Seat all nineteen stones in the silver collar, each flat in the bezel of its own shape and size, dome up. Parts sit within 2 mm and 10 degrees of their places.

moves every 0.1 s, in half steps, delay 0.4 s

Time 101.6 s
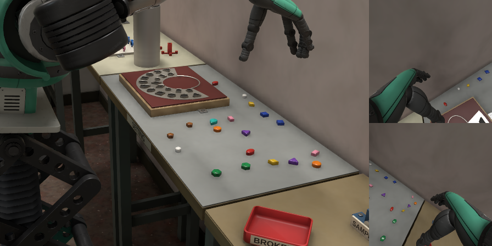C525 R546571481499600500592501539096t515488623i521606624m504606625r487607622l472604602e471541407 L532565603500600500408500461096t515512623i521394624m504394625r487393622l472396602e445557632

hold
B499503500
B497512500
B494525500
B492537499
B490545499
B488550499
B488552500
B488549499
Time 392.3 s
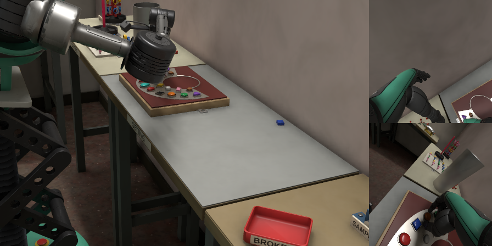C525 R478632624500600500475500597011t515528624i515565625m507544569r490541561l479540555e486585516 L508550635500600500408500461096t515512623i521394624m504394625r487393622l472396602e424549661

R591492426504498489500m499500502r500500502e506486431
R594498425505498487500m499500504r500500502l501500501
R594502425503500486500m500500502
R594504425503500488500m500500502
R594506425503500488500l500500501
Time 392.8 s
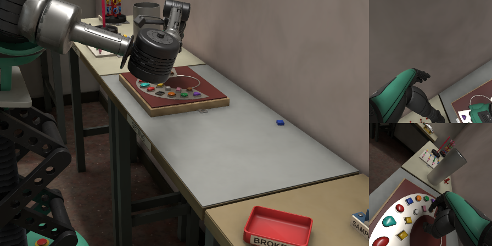C525 R492624613506600502475499597018t515524624i515569625m507544570r490540564l478539558e488581506 L508550635500600500408500461096t515512623i521394624m504394625r488393622l472396602e424549661

R594508425503500488500
R594508425503500486500m500500501e491494462
R594510425503500486500e492494467
R594510425503500486500i499500500e493496474
R591514426503500488500e494502483
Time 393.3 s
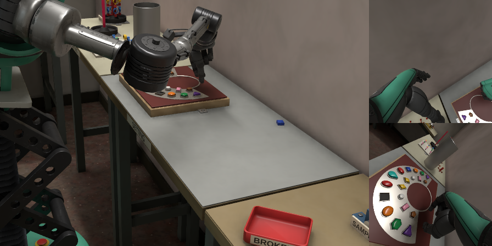C525 R516625595516599506475498597018t515524624i516570625m506544573r490540566l479539559e487580491 L508550635500600500408500461096t515512623i521394624m504394625r487393622l472396602e424549661

R593512427503500488500e495502490
R593514427503500488500e497502497
R591516426503500486500
R589520427503500486500
R584524434503500488500
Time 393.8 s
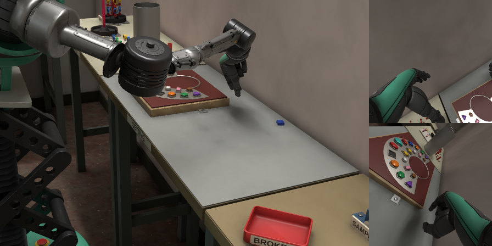C525 R541627576527596509474498597018t515524624i515570625m506543574r490540566l479539560e485580484 L508550635500600500408500461096t515512623i521394624m504394625r487393622l472396602e424549661

R565528450504500491500
R540528469
R518518486500500496500
R506506496
hold
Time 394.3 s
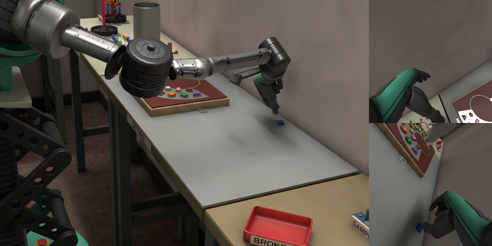C525 R566633556537592512474498596018t515524624i515570625m506543574r490540566l479539560e485581486 L508550635500600500408500461096t515512623i521394624m504394625r487393622l472396602e424549661

hold
hold
hold
hold
R499508497t500503500i500497500
R499518497500498500500
